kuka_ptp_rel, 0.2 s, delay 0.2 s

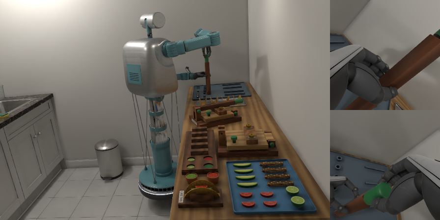R joints 101 40 -89 109 -114 77 -115, 506 -135 344, -2 1 -100, 99 12 -2, 26, tips 15 25 124, 24 66 125, 6 66 125. L joints 30 -1 -35 61 110 -31 -7, 506 -129 176, -15 -99 -2, -99 15 2, 22, tips 15 -27 124, 24 -65 125, 6 -65 125. Torso joints 438. Base. Camera -1403 -1821 734, 60 73 -31, 74 -66 -11

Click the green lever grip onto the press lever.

R: GRIP(31.5)
R: SET_thumb({thumb_x -0.1, thumb_y -2.3, thumb_z 0.1})
R: SET_index({index_x 0.2, index_y 2.1, index_z 0.0})
R: SET_middle({middle_x 0.0, middle_y 2.1, middle_z 0.1})
L: GRIP(7.5)
